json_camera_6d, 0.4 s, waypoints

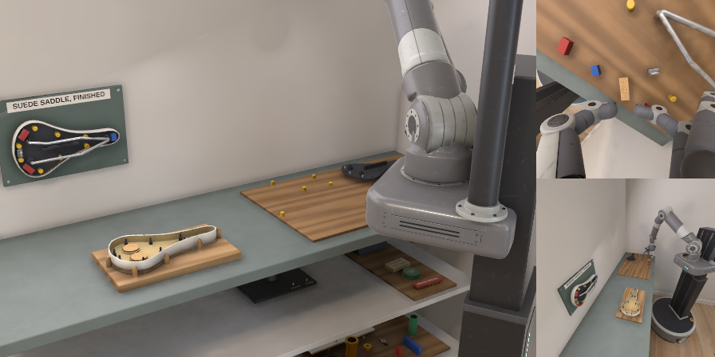R 483 10 1979, 0 93 36, 41 -33 85, 24, tips 0 -24 158, 30 123 159, 0 22 160, -30 125 157. Base. Camera 803, -1 -93 -37
{"arm": {"position": [0.483, 0.010, 1.979], "rotation": [-0.914, -0.145, 0.380, 0.407, -0.333, 0.851], "gripper": 0.024, "thumb": [0.000, -0.024, 0.158], "index": [0.030, 0.123, 0.159], "middle": [0.000, 0.022, 0.160], "ring": [-0.030, 0.125, 0.157]}, "base": [0.000, 0.000, 0.000]}

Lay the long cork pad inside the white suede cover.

{"arm": {"position": [0.487, 0.052, 1.994], "rotation": [-0.915, -0.144, 0.378, 0.404, -0.338, 0.850], "gripper": 0.024, "thumb": [0.000, -0.024, 0.157], "index": [0.030, 0.125, 0.157], "middle": [0.000, 0.023, 0.160], "ring": [-0.030, 0.125, 0.157]}, "base": [0.000, 0.000, 0.001]}
